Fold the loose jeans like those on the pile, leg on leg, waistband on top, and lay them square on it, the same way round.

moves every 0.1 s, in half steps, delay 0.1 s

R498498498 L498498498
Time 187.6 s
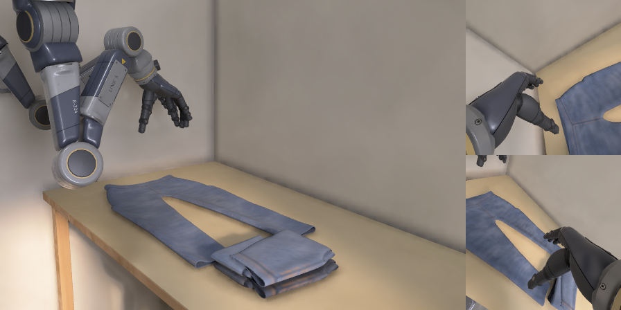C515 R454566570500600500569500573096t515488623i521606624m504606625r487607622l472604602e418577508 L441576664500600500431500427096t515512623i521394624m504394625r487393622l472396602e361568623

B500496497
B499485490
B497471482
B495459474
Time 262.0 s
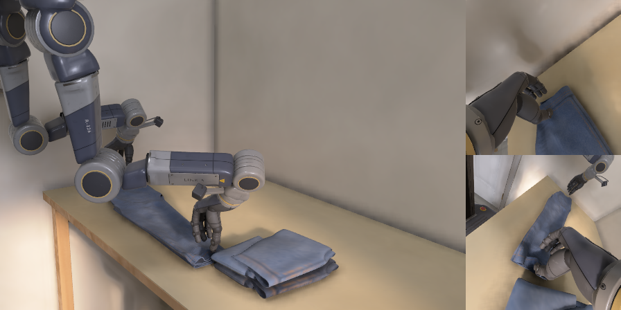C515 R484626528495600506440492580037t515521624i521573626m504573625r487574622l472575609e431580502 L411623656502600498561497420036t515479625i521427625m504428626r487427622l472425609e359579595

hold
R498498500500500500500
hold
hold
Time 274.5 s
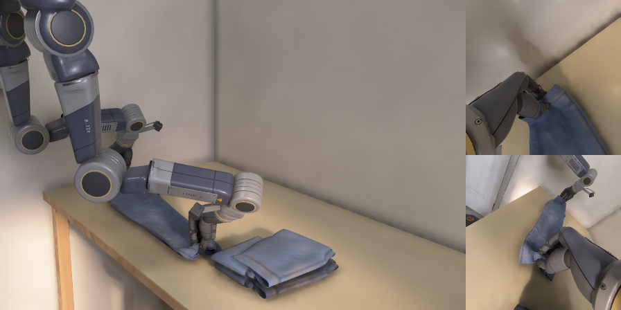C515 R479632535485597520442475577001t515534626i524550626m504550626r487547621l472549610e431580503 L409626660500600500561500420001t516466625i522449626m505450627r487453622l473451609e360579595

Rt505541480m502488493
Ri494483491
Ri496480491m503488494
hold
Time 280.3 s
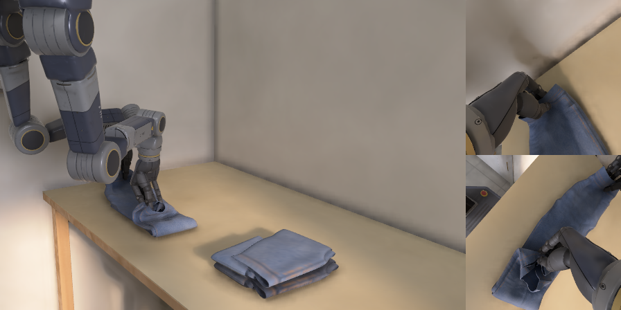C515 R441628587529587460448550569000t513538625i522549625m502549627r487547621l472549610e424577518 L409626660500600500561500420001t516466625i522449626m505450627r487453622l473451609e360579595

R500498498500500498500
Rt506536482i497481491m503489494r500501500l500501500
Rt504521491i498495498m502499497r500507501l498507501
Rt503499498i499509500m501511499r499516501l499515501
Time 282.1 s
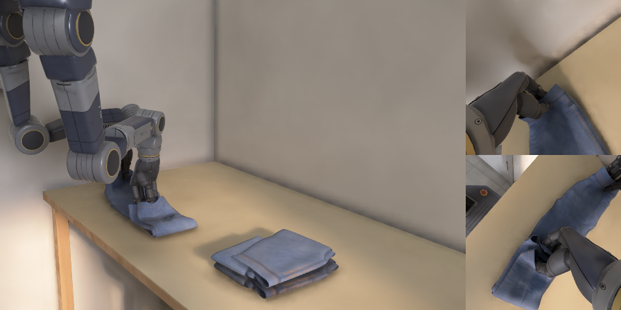C515 R441627587530587460448550569027t515526624i521568625m504568625r487568622l473570609e424577517 L409626660500600500561500420001t516466625i522449626m505450627r487453622l473451609e360579595

R495498505515500511500
R493498508517500511500
R491500508519500512500
R491500508519500514500
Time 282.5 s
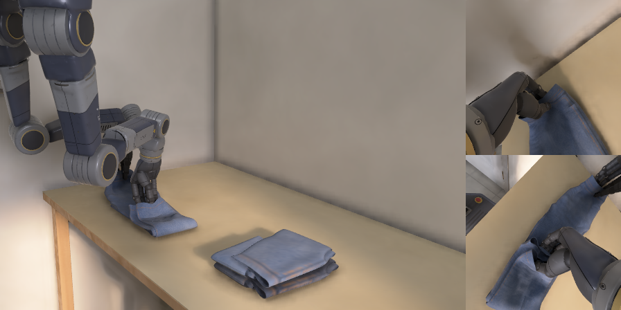C515 R440628589522593471444536574027t515526624i521568625m504568625r487568622l473570609e423578514 L409626660500600500561500420001t516466625i522449626m505450627r487453622l473451609e360579595

R490500510522500516500
R490500512522500516500
R489500515522500516500
R487502515522500516500
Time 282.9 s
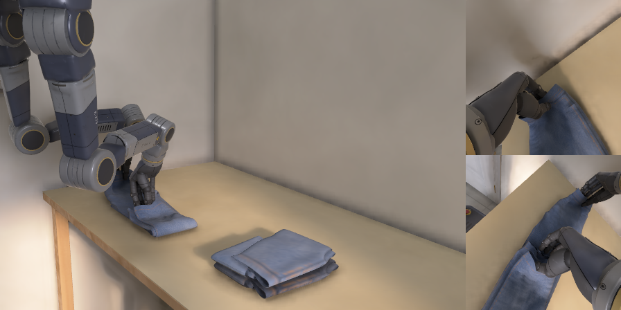C515 R437628593510599486441517579027t515526624i521568625m504568625r487568622l473570609e422579510 L409626660500600500561500420001t516466625i522449626m505450627r487453622l473451609e360579595

R485502515521500514500
R483500518519500512500
R480500523512500510500
R477498527510500508500
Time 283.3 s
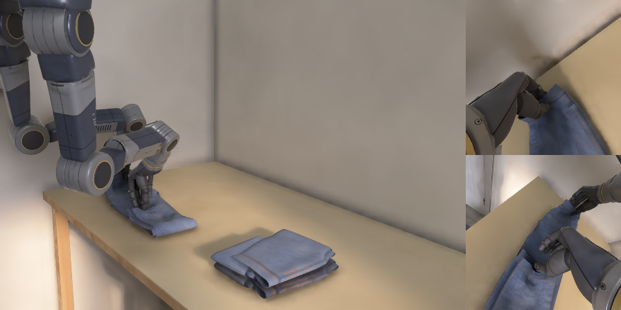C515 R433629598500600500440499580027t515526625i521568625m504568625r487568622l473570609e422579509 L409626660500600500561500420001t516466625i522449626m505450627r487453622l473451609e360579595

R479492525
R483488518502500502500
R488476513
R493466508
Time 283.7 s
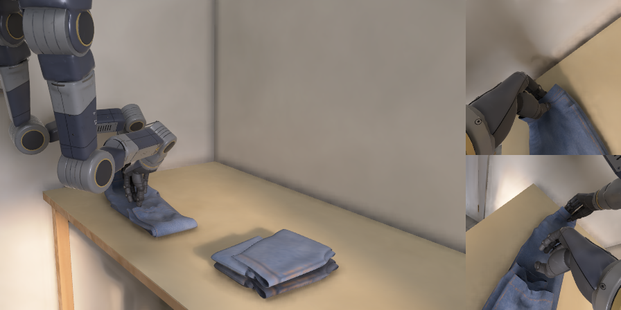C515 R429626604497600504440495580027t515526625i521568625m504568625r487568622l473570609e422579511 L409626660500600500561500420001t516466625i522449626m505450627r487453622l473451609e360579595

R496464503
R496466501
R498478498
hold
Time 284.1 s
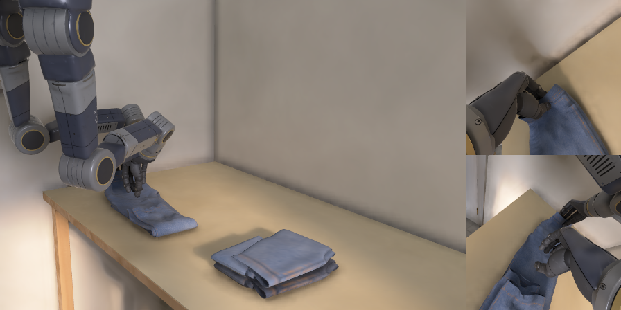C515 R428619604497600504440495580027t515526625i521568625m504568625r487568622l473570609e422579512 L409626660500600500561500420001t516466625i522449626m505450627r487453622l473451609e360579595

hold
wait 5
L498498498
L496498501 B500499500
L494498501 B500498499
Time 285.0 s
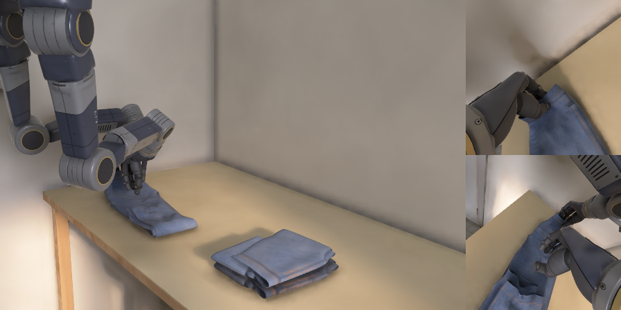C515 R428619604497600504440495580027t515526625i521568625m504568625r487568622l473570609e422579512 L409626660500600500561500420001t516466625i522449626m505450627r487453622l473451609e360579595

L492498502 B501497499
R501498496 L491498504 B501496498
L489498506 B501495498
L487498507502498500500 B501494497
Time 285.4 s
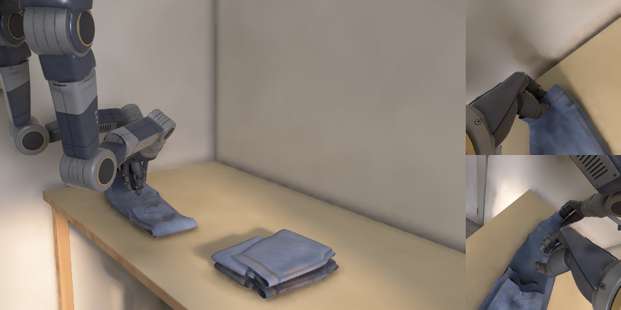C515 R430619603497600504440495580027t515526625i521568625m504568625r487568622l473570609e423579511 L409626660500600499560500420001t516466625i522449626m505450627r487453622l473451609e361579593

L484498510 B501493497
L482498510 B501492497
L480498510500498500500 B501491497
L478498513 B502490496
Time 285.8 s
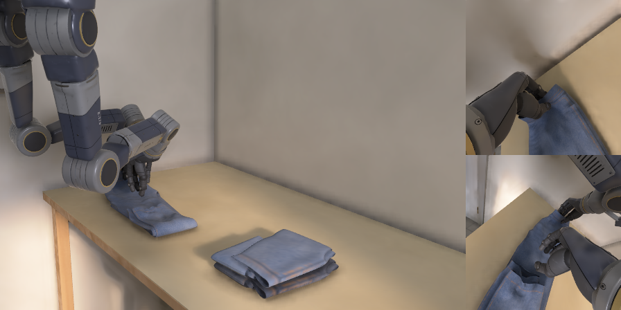C515 R433619600497600504441495581027t515526625i521568625m504568625r487568622l473570609e426579508 L409626660500600500561500420001t516466625i522449626m505450627r487453622l473451609e363579590

L477498515 B502490495
L475498516500498500500 B502489495
L473498516 B502488495
L471496518500498500500 B502487495
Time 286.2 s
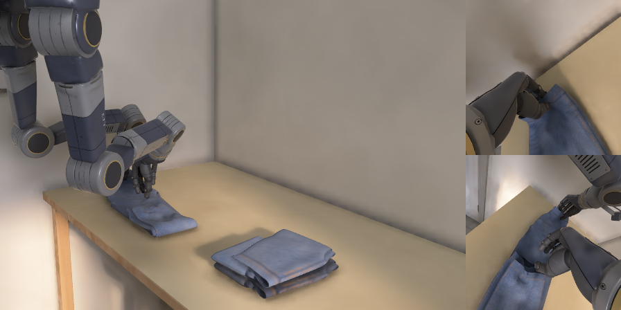C515 R438619596497600504442495581027t515526625i521568625m504568625r487568622l473570609e429579504 L409626660500600500560500420001t516466625i522449626m505450627r487453622l473451609e366580586

L469496519 B502487494
L469498519502498500500 B502486494
R500500498 L468498521502496500500 B502486494
L466498521 B502485494
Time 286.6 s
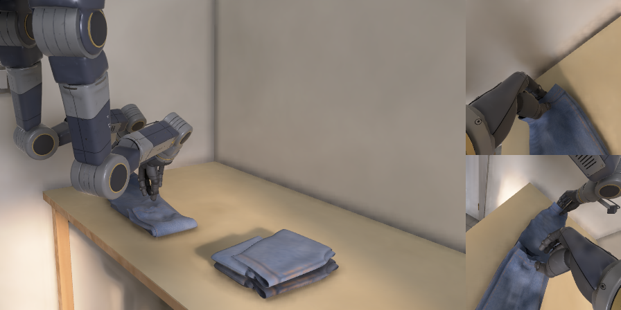C515 R443619590497600504444495582027t515526625i521568625m504568625r487568622l473570609e433579498 L410626660500600500560500420001t516466625i522449626m505450627r487453622l473451609e371580581

L466498521500498500500 B502485493
L464498522500498500500 B503484493
L464496522500496502500 B503484493
L464498524 B503484494
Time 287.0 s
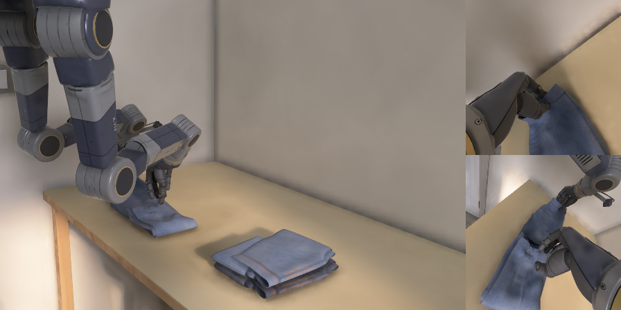C515 R450619584497600504445495584027t515526625i521568625m504568625r487568622l473570609e438579492 L410626660500600500560500420001t516466625i522449626m505450627r487453622l473451609e376580577

L464498524502498500500 B502484493
L460498525502496500500 B502483493
L462496522 B503483493
L462496522500498500500 B503483493
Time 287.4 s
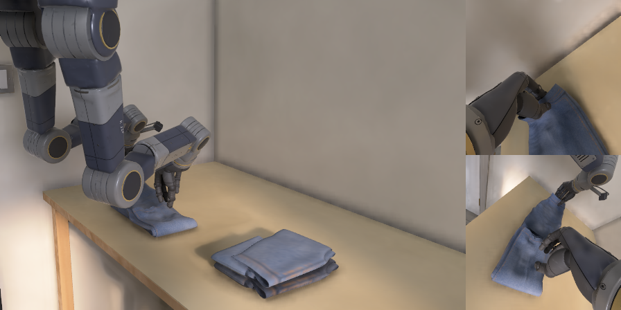C515 R456619577497600504447495585027t515526625i521568625m504568625r487568622l473570609e443579485 L409626660500600500560500420001t516466625i522449626m505450627r487453622l473451609e382579572

L464498524500498500500 B502484493
L464498524500496500500e491496514 B502484493
L462498522e489496515 B503484493
L462498522500498500500 B503484493
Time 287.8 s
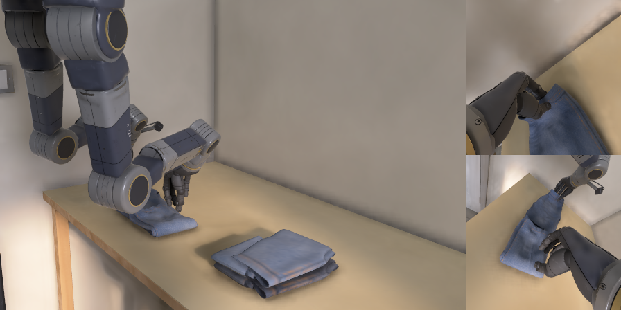C515 R463619570497600504449495586027t515526625i521568625m504568625r487568622l473570609e447579479 L410626660500600500560500420001t516466625i522449626m505450627r487453621l473451609e386579569

L466498521502498500500 B502484494
L468498521502496500500 B502484494
L468496521 B503485494
L468496521500498500500 B503486493
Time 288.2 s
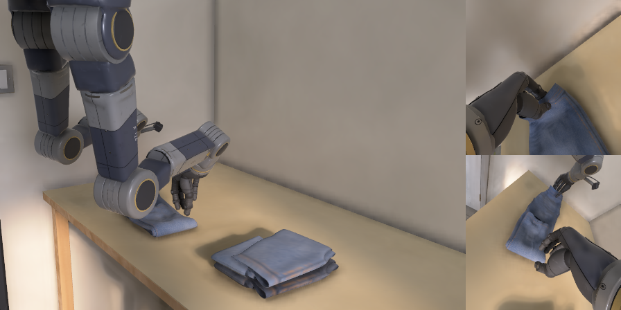C515 R470619562497600504451495587027t515526625i521568625m504568625r487568622l473570609e451579472 L410626659500600500560500420001t516466625i522449626m505450627r487453621l473451609e391578566

L467500519500498500500 B502486494
L469498519500498500500 B502487494
L471496518 B502487495
L473498516500498500500 B502488495
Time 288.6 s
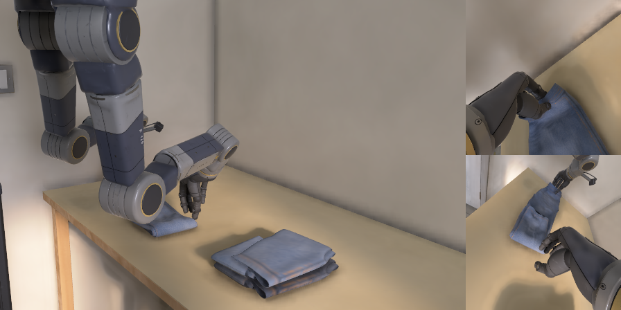C515 R475619557497600504453495588027t515526625i521568625m504568625r487568622l473570609e455579467 L410626659500600500560500420001t516466625i522449626m505450627r487453621l473451609e396577564

L474498514502496500500 B501489495
L477496515 B501490495
L478498513500498500500 B502490496
L480498510 B502491497
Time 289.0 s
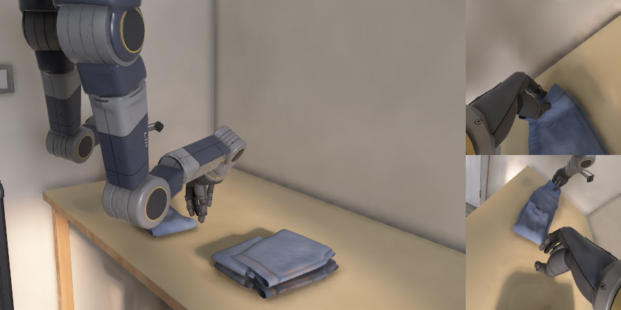C515 R478619552497600504454495588027t515526625i521568625m504568625r487568622l473570609e457579462 L410626659500600500560500420001t516466625i522449626m505450627r487453622l473451609e399576563

L482498510 B501492497
L484496510 B501493497
L485498507500498500500 B501494497
L489498504 B501495498
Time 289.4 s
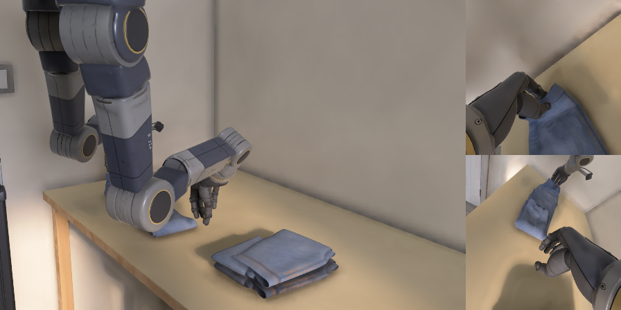C515 R481619548497600504455495589027t515526625i521568625m504568625r487568622l473570609e459579459 L411626659500600500560500420001t516466625i522449626m505450627r487453621l473451609e401575562

L491498504 B501496499
L493498504 B501497499
L496498501
hold
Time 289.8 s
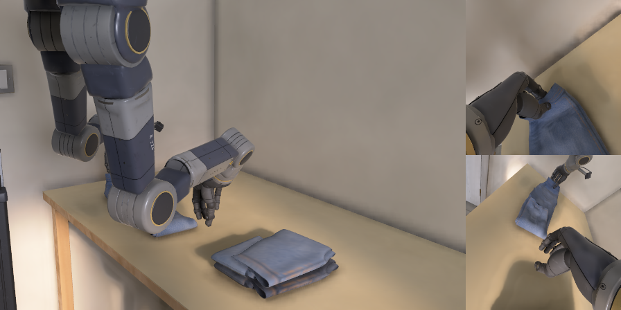C515 R483619547497600504455495589027t515526625i521568625m504568625r487568622l473570609e460579458 L411626659500600500560500420001t516466625i522449626m505450627r487453621l473451609e402575562

hold
R508490490 L501490496
R518482480 L502480491
R527476472 L506476489
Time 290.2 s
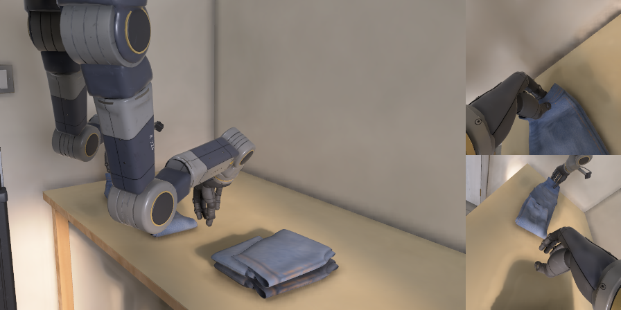C515 R484617546498600504455495589027t515526625i521568625m504568625r487568622l473570609e460579457 L411624658500600500560500420001t516466625i522449626m505450627r487453621l473451609e402575561

R530472469 L506474489
R534470468500500498500 L508470488
R538470466 L507470486
R541470463 L509470484
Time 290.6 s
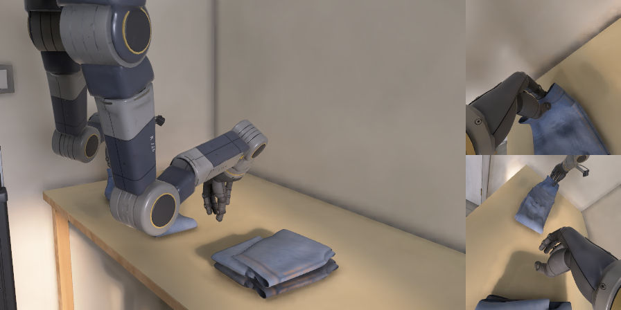C515 R492611539498600504455495589027t515526625i521568625m504568625r487568622l473570609e462579457 L413618656500600500560500420001t516466625i522449626m505450627r487453621l473451609e402576560

R543470460498500500500 L510468481
R545470460 L512466479
R547472460498500498500 L512468479
R549476459 L514470479
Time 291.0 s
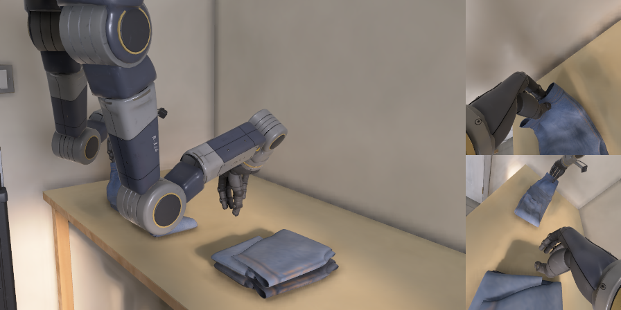C515 R501606532498600504455496589027t515526625i521568625m504568625r487568622l473570609e465578458 L415612653500600500560500420001t516466625i522449626m505450627r487453621l473451609e403577558

R549476459498498498500 L514472477
R545478462 L514474477
R544480464498500498500 L515476476
R540484467 L514478477
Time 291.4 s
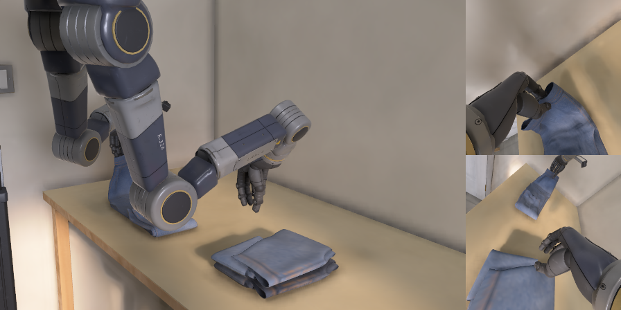C515 R512601523499600502454498589027t515526625i521568625m504568625r487568622l473570609e470576459 L418607648500600500560500420001t516466625i522449626m505450627r487453621l473451609e404577557

R537488470498500498500 L512482479
R531490473 L512484481
R526490478498500500500 L509486484
R516494487 L504492489
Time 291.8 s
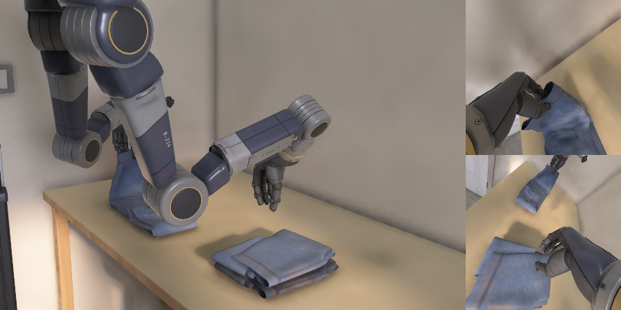C515 R520598517500600501454499589027t515526625i521568625m504568625r487568622l473570609e475575461 L421603644500600500560500420001t516466625i522449626m505450627r487453621l473451609e404578555

hold
hold
hold
hold
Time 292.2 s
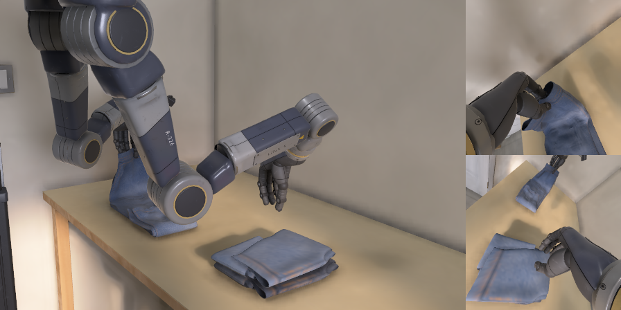C515 R521598517500600500454500589027t515526625i521568625m504568625r487568622l473570609e475574461 L422603644500600500560500420001t516466625i522449626m505450627r487453621l473451609e404578555

L500496498
hold
hold
L506488489
L514480479
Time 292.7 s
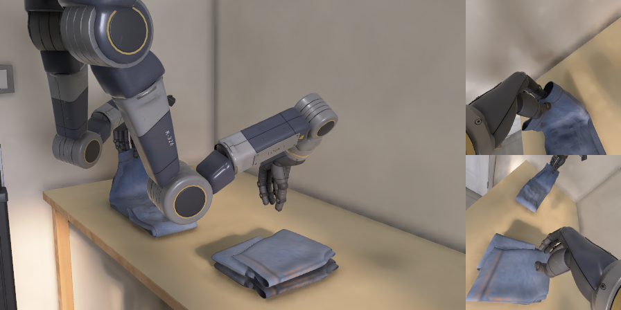C515 R521598517500600500454500589027t515526625i521568625m504568625r487568622l473570609e475574461 L422602643500600500560500420001t516466625i522449626m505450627r487453621l473451609e404578555

L519476472
L520474467
L523474465
L525476462
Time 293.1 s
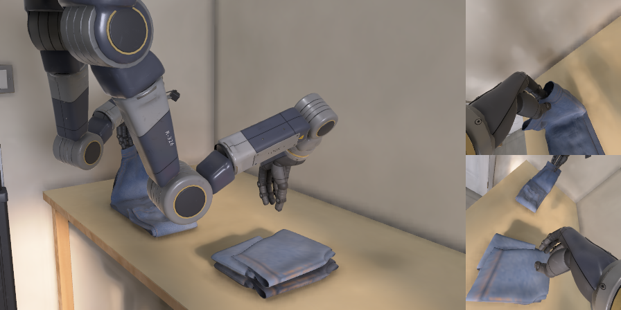C515 R521598517500600500454500589027t515526625i521568625m504568625r487568622l473570609e475574461 L427597637500600500560500420001t516466625i522449626m505450627r487453621l473451609e405578554

L528480459
L530484457
L531486455502500502500e500502492
L535488450e500502490
